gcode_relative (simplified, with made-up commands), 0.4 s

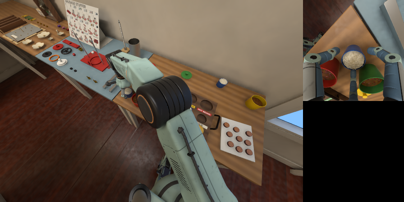R 290 574 44, 0 -1 -100, 94 33 0, 77, tips 0 -46 146, 40 23 146, -41 23 146. Base. Camera 33 242 613, 42 24 -88, 50 -87 0

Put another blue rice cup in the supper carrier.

G91 G1 X0.1 Y0.1 Z-0.4 A0.0 B0.0 C0.0 S53.9
M100 (thumb) 0.0 11.4 0.1
M100 (index) -8.7 -5.2 0.0
M100 (middle) 9.3 -4.7 0.0
